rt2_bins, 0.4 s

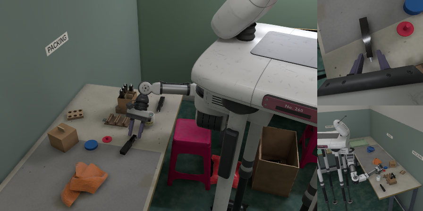R 614 -12 22, -9 57 -82, 99 16 0, 38. Base. Camera -57 791 915, 45 -68 -57, -84 -54 -2

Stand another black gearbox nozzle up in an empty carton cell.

0 128 128 128 128 128 128 255 128 128 128
